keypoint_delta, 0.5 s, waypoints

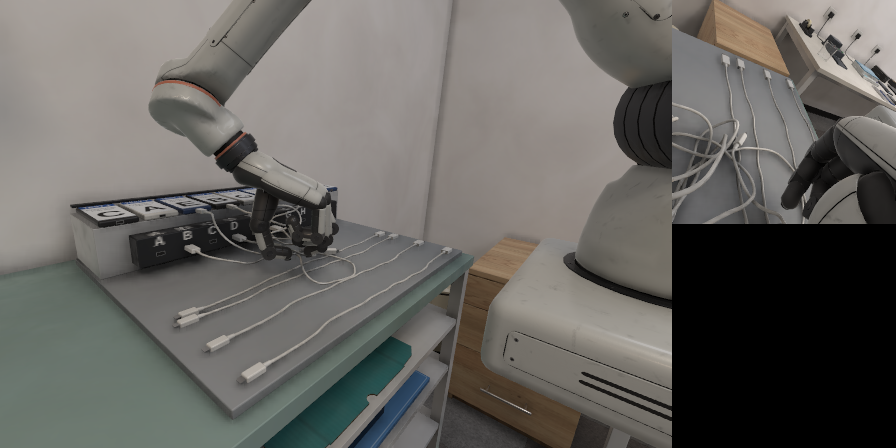R -54 213 521, 8 100 1, 96 -8 27, 6, tips 24 47 155, 25 87 156, 9 62 105, -14 57 94, -30 55 84. Base. Camera 254, 1 27 96, 100 -5 0

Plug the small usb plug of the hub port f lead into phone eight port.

R500509500504499501496500498t500503500i500498500m500500500r500500500l500500500 B500500500
